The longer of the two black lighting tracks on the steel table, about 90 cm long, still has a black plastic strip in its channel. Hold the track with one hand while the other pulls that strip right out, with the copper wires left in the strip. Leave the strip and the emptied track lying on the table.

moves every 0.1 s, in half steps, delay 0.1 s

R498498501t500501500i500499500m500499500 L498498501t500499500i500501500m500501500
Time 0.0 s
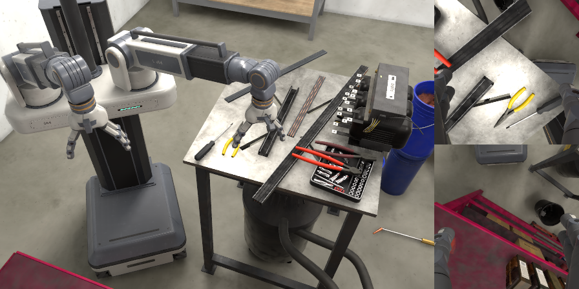C547 R416685419500600499596500526126t500425646i512574647m488574647e401634437 L526710453500600500403500474126t500575645i512426647m488426647e506656468

R497500500500500497500t500505500i500495500m500495500 L501498504500502500500t500491500i500509500m500509500
R496502498504498495500 L506500511500504500500t500488500i500512500m500512500
R494508492505496491500t500504500i500496500m500496500 L515502519499506498500t500489500i500511500m500511500
R490512487508496484500t500504500i500496500m500496500 L521506527499510498500t500492500i500511500m500511500
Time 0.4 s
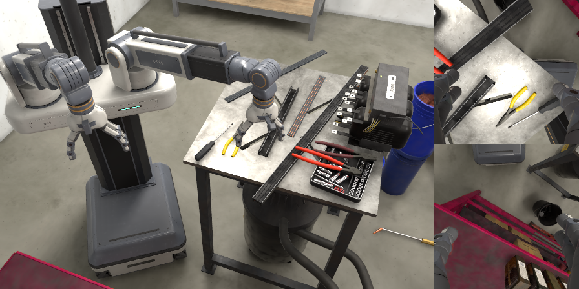C547 R416686419503600501596496528121t500430646i512568647m488568647e399635436 L528711455501600500403501476109t500564646i512438647m488438647e507656469

R489516486510496480500i500496500m500496500 L531510537500516497500t500493500i500511500m500511500
R488514484510494477500t500503500i500496500m500496500 L538512546499520496500t500494500i500511500m500511500
R489514483507494477500t500503500i500496500m500496500 L546514553499522496500t500494500i500511500m500511500
R488514481507496477500i500496500m500496500 L549514556499524496500t500494500i500511500m500511500
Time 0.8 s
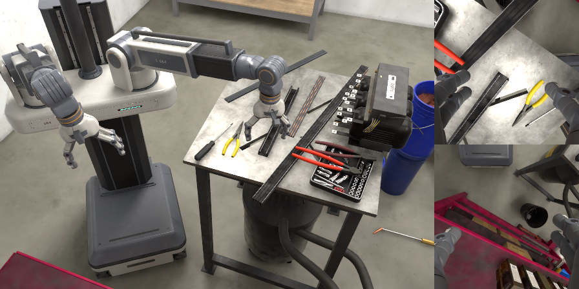C547 R414689416516598508594482530112t500434646i512564647m488564647e392637431 L534713462502600499401502487090t500556646i512449647m488449647e511658474

R487516483509496475500t500503499i500497499m500497499 L550516558499524496500t500493500i500511500m500511500
R487516483509498475500t500503499i500497499m500497499 L549516560499524496500t500492500i500511500m500511500
R485516484508498474500t500503500i500496500m500496500 L549516560499524496500t500491500i500511500m500511500
R485516484506500475500t500504500i500495500m500495500 L551516559499524496500t500491500i500505500m500505500
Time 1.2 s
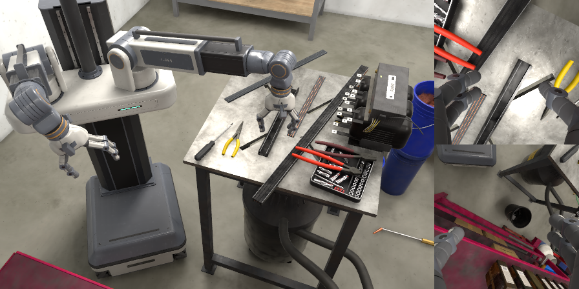C547 R412693412534593515588463530103t500438645i512559646m488559646e380644424 L546718475505600498400505506066t500547646i512464647m488464647e520661487

R484518482506500475500t500504500i500495500m500495500 L550516558501524494500t500491500i500505500m500505500
R484520482506502475500t500504500i500495500m500495500 L550516558501524494500t500490500
R482520483506502475500t500503500i500495500m500495500 L550516558499524496500t500497499i500505499m500505499
R482520483506502475500t500503500i500495500m500495500 L551516559499524496500t500489498i500510498m500510498
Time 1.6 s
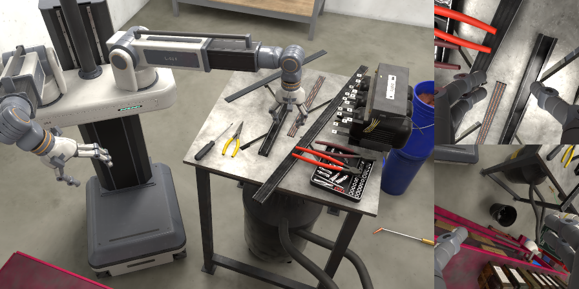C547 R410697409548586518581449528094t500442645i512553646m488553646e373650421 L555721486507600497402508521052t500537646i512468647m488468647e526664494

R481520485507504477500t500504500i500495500m500495500 L551516559498524494500t500497499i500502499m500502499
R479522483507506477500t500504500i500495500m500495500 L550518558498524494500t500490498i500504499m500504499
R478524484506506475500t500504500i500495500m500495500 L550516558499524496500t500501501i500495501m500495501
R478524484506508475500t500504500i500495500m500495500 L550516558501526494500
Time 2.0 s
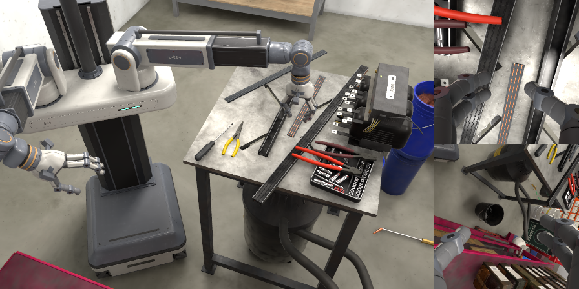C547 R406702405564574520571433522082t500447645i512547646m488547646e361661416 L567725499509599494409511539039t500529644i512473646m488473646e537668507

R475522484504510476500t500504500i500495500m500495500 L548516552501526494500
R475522484506510478500t500504500i500495500m500495500 L543516545499524496500
R473524485506510478500t500504500i500495500m500495500 L537514535499520496500
R473524485506510478500t500504500i500495500m500495500 L530510525499518496500
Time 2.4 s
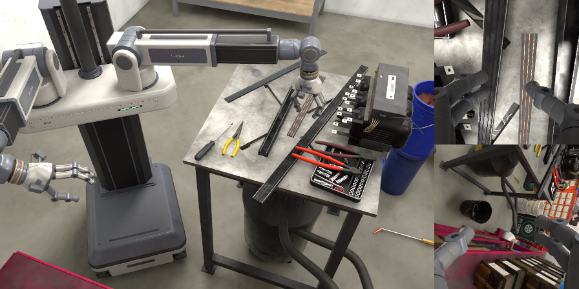C547 R402706402575563518561422515073t500451645i512542646m488542646e353668415 L576729507511599492416513552046t500532646i512469647m488469647e543670514

R471522485504512476500t500504500i500495500m500495500 L523510517500512497500
R471522485503514478500t500504500i500495500m500495500 L525512516
R472520486502514480500t500505500i500495500m500495500 L529516511500502500500
R475518487504512482500t500505500i500495500m500495500 L532518503
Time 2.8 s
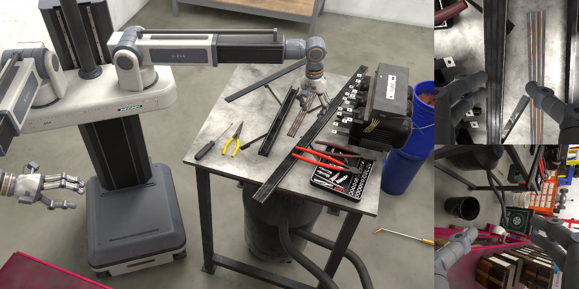C547 R397711398587548512548412507061t500457645i512535646m488535646e342680416 L582732511512599491420515558046t500532646i512469647m488469647e550674519

R477514490503510485500t500505500i500495500m500495500 L529516498
R482510493501508489500t500505500i500495500m500495500 L519514492
R489504496t500505500i500495500m500495500 L509508493
Rt500505500i500495500m500495500
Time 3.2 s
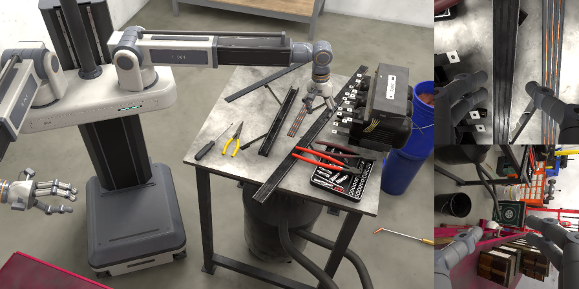C547 R393714396591541508541409504050t500463645i512530647m488530647e338686416 L587735510511599491420514559046t500532646i512469647m488469647e555677518

Rt500505500i500495500m500495500
Rt500505500i500495500m500495500 L498496501
Rt500505500i500495500m500495500
Rt500505500i500495500m500495500
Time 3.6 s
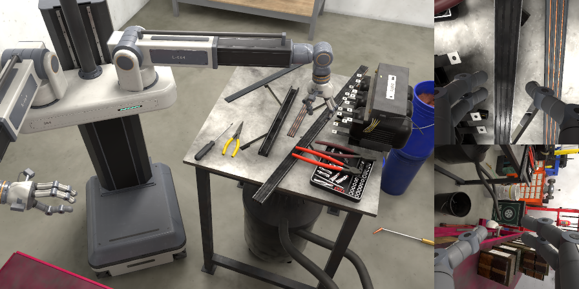C547 R393714396591541508541409504039t500468645i512525647m488525647e338686416 L587735510512599491420515559046t500532646i512469647m488469647e555677517

Rt500505500i500495500m500495500
R497498502t500505500i500495500m500495500 L498494501
R497496502t500505500i500495500m500495500
Rt500505500i500495500m500495500
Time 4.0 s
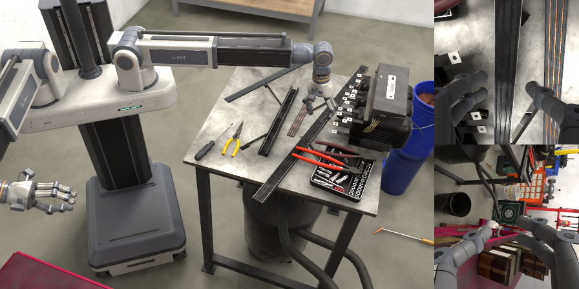C547 R393714396591541508541409504028t500474645i512519647m488519647e338686416 L587735510512599491420515559046t500532646i512469647m488469647e555676518

Rt500505500i500495500m500495500
Rt500505500i500495500m500495500
Rt500505500i500495500m500495500
Rt500505500i500496500m500496500
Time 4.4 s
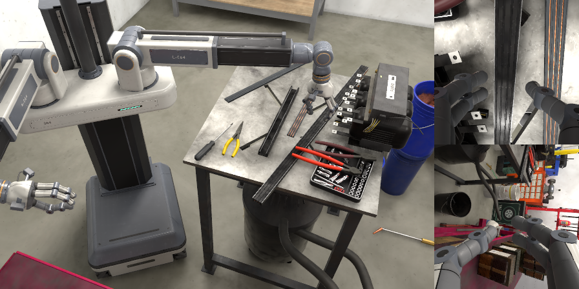C547 R393713396591541508541409504014t500481645i512513647m488513647e337686416 L587735510512599491420515559046t500532646i512469647m488469647e555676518

Rt500505500i500497500m500497500
Rt500505500
Rt500505500
Rt500501500i500498500m500498500
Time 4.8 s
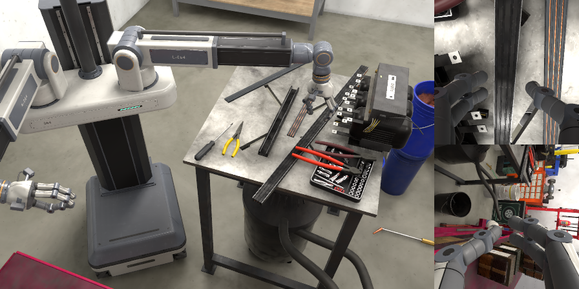C547 R393713396591541508541409504006t500487645i512510647m488510647e337686416 L587735510512599491420515559046t500532646i512469647m488469647e555676518

Rt500505498i500495498m500495498 L497506500
Rt500502499i500498499m500498499 L494520495
Rt500501500i500501500m500501500 L493530491
L493536491
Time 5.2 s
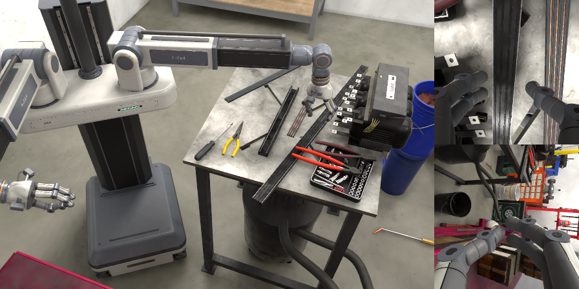C547 R393713396591541508541409504001t500490644i512507646m488507646e337686416 L586739509512599491420515559046t500532646i512469647m488469647e554679517

Rt500500501 L497534492
L499530496t500499500i500501500m500501500
L502518499502500503500t500495500i500505500m500505500
L502510499506500508500
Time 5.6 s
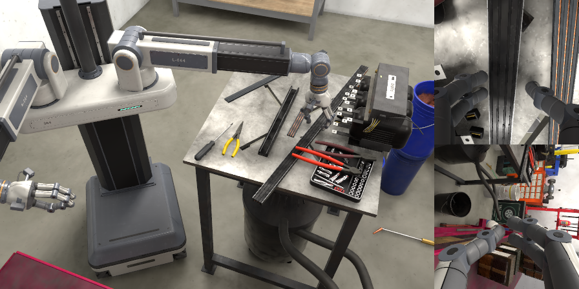C547 R393713396591541508541409504002t500489645i512509646m488509646e337686416 L586745508511599492420514559044t500531646i512470647m488470647e555685515

L503504498509500511500t500495500i500499500m500499500
L503504498510500513500t500495500i500498500m500498500
L502504499507500509500t500495500
Lt500495500
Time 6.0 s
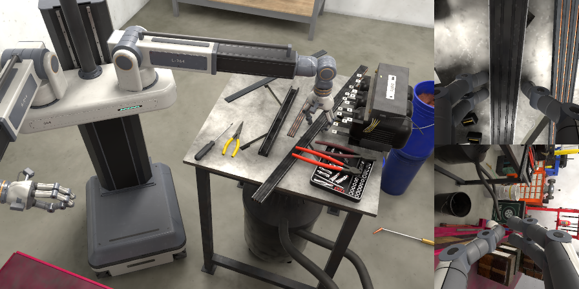C547 R393713396591541508541409504002t500489645i512509646m488509646e337686416 L587746507504600497420505559039t500526646i512470647m488470647e559685513

Lt500495500
Lt500495500
Lt500497500
Lt500493498i500505499m500505499
L495500504t500485494i500512497m500512497
L487496510499502498500t500477489i500519495m500519495
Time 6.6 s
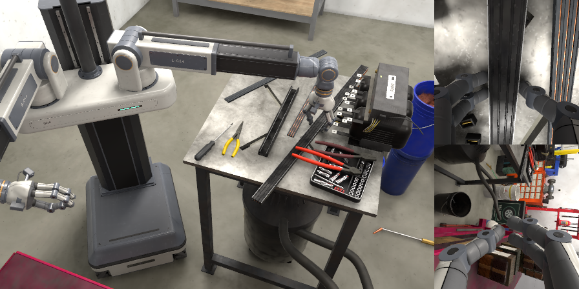C547 R393713396591541508541409504002t500489645i512509646m488509646e337686416 L586746507503600498419503559031t500520645i512472646m488472646e560685512

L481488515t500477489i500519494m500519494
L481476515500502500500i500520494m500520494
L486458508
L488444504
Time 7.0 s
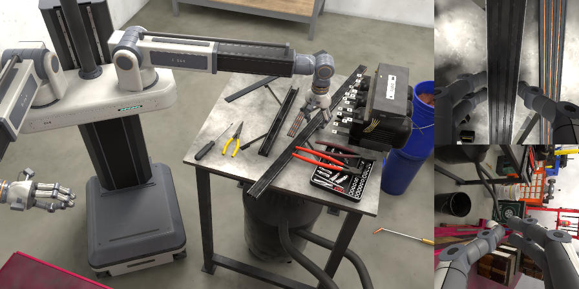C547 R393713396591541508541409504002t500489645i512509646m488509646e337686416 L583744510503600498420503560029t500519644i512472646m488473646e557684514

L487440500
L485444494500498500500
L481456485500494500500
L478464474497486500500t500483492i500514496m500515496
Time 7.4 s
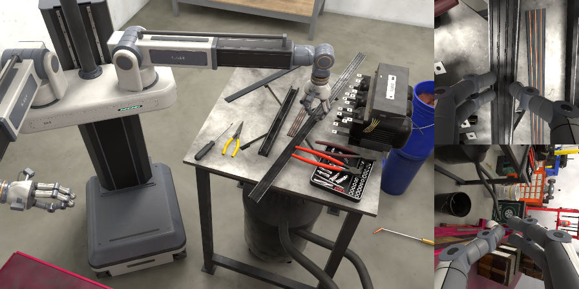C547 R393713396591541508541409504002t500489645i512509646m488509646e337686416 L581733508503600498419503559000t500501636i512488641m488488642e554674513

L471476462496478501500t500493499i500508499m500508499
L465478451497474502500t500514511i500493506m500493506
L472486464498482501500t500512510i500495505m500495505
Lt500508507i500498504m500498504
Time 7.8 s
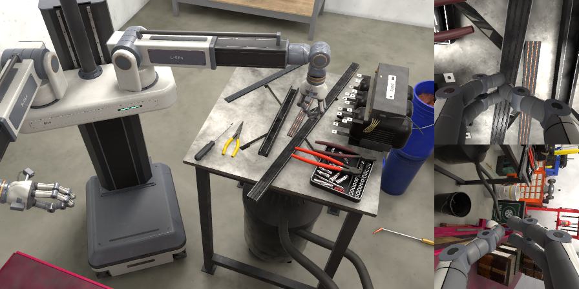C547 R393713396591541508541409504002t500489645i512509646m488509646e337686417 L575729500503600497411504546003t500507644i512487645m488487646e549671507

L497498500t500499502i500502501m500503501
Lt500496500i500504500m500505500
L500498503t500511500i500496500m500495500
L502498506499502498500t500520500i500486500m500485500
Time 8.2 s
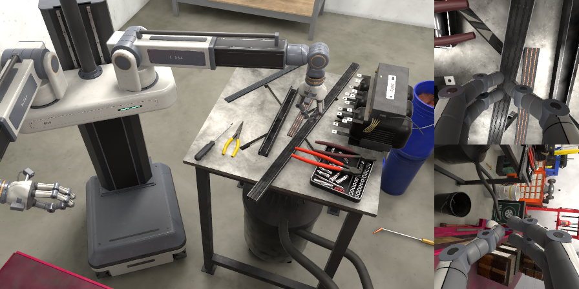C547 R393713396591541508541409504002t500489645i512509646m488509646e337686416 L575729500503600496411504546000t500506646i512489647m488489647e548671507

L505500509500504497500t500522500i500480500m500480500
L508502514499506496500t500516500i500485500
L510506520498508494500t500509500
L515508526498510494500
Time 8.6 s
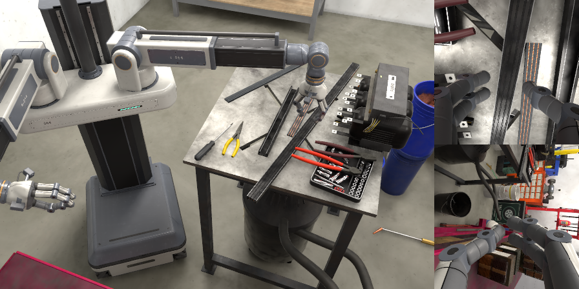C547 R393713396591541508541409504002t500489645i512509646m488509646e337686416 L576730503505600495413507549044t500531646i512470647m488470647e549671509

L518508529497512492500
L520508530497512492500
L518508529497512492500
L516506523498510494500
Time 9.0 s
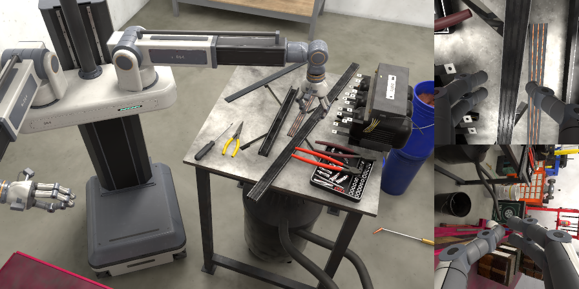C547 R393713396591541508541409504002t500489645i512509646m488509646e337686416 L580732508509599493417511555046t500532646i512469647m488469647e550673514

L512504519498508494500
L508502514499506496500
L505500509499504498500
hold
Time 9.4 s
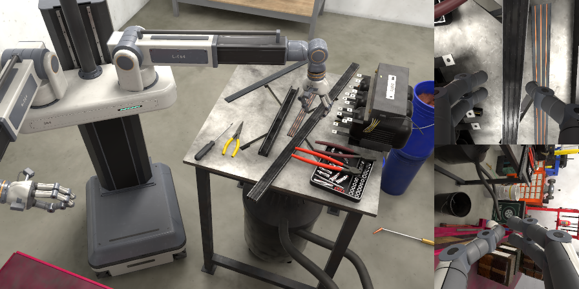C547 R393713396591541508541409504002t500489645i512509646m488509646e337686416 L583733511512599491421514559046t500532646i512469647m488469647e550675518

hold
L498498501
hold
Lt500498500i500502500m500502500
L497504500501500502500t500496499i500503499m500503499
R500500500 L494516499504498505500t500498500i500502500m500502500
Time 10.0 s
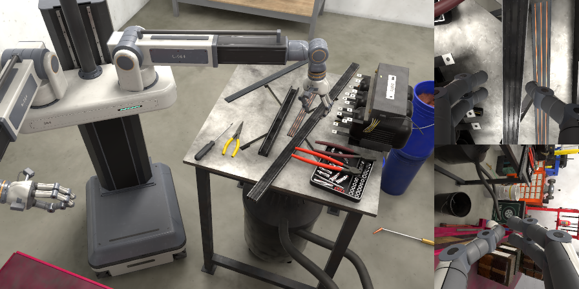C547 R393713396591541508541409504002t500489645i512509646m488509646e337686416 L583733511511599491421514560045t500532646i512470647m488469647e551675519

L493530498507496509500
R500500500 L493538498510494513500
L496536498509494511500
L497532500505496506500
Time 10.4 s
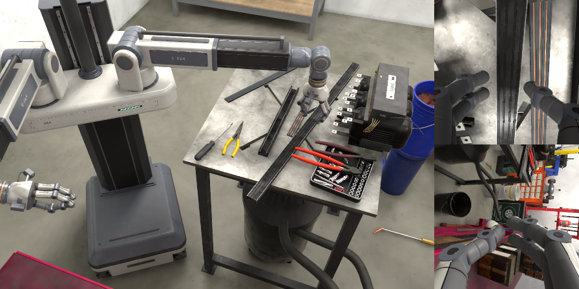C547 R393714396591541508541409504002t500489645i512509646m488509646e338686416 L582740511505600497419506558042t500530646i512471647m488471647e553679516

L497526500
L498522501t500497500i500503500m500503500
L498514501t500494500i500505500m500505500
L497508502i500505500m500505500
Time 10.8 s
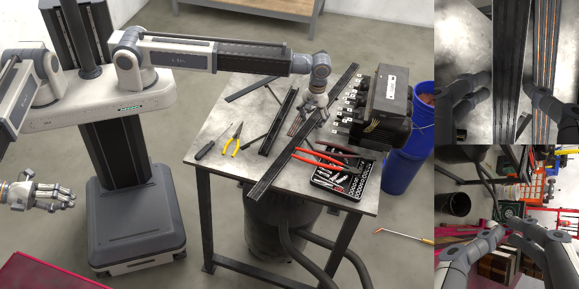C547 R393714396591541508541409504002t500489645i512509646m488509646e338686416 L582746511503600498418504557039t500528646i512472647m488472647e555684515

L497502502t500494500i500505500m500505500
L497504502t500494500i500501500m500501500
Lt500497499i500502499m500502499
Lt500488496i500510497m500510497
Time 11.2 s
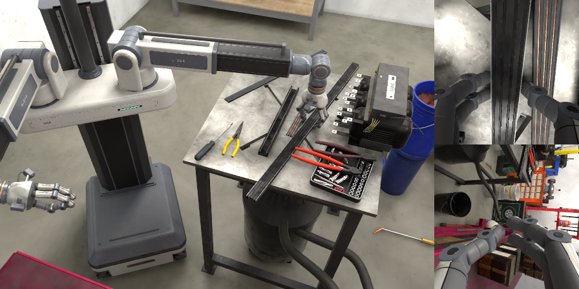C547 R393714396591541508541409504002t500489645i512509646m488509646e338686416 L581746511503600498418503557032t500524646i512474647m488474647e555685515

Lt500479491i500518494m500518494
Lt500475489i500521493m500521493
hold
L500500500
L498492501
L498478501
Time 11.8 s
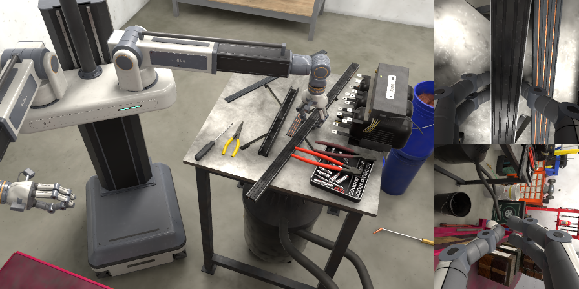C547 R393714396591541508541409504002t500489645i512509646m488509646e338686416 L581746511503600498418503557029t500522645i512476646m488476646e555685515

L494456502
L490436503
L487436500
L487448493500498500500
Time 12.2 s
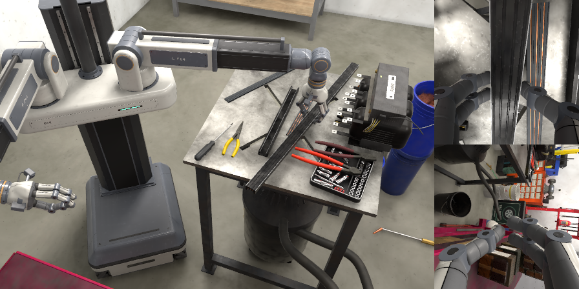C547 R393714396591541508541409504002t500489645i512509646m488509646e338686416 L580738511503600498418504557029t500522645i512476646m488476646e553680515

L482462483500490500500
L478470474500482500500
L469472460498474501500
L461472447498468501500
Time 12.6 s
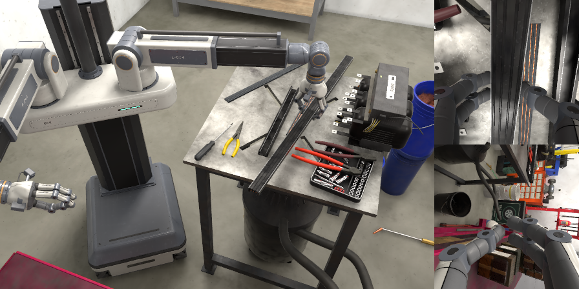C547 R393714396591541508541409504002t500489645i512509646m488509646e338686416 L576731506503600498412503548029t500522645i512476646m488476646e549673511

L455472436497462500500
L453472430496460501500
L452470426496460501500
L453470423497460502500
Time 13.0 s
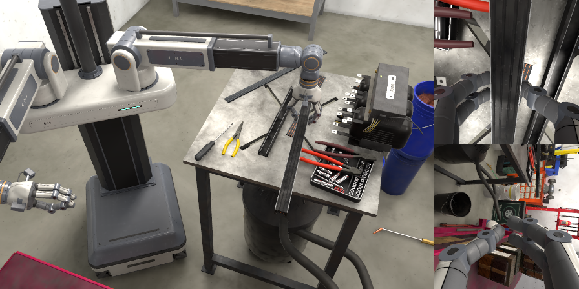C547 R393714396591541508541409504002t500489645i512509646m488509646e338686416 L567727492503600496403504522029t500522645i512476646m488476646e541669501

L454470422498460501500
L457470422497458500500
L457468422497460500500
L459468421497460500500
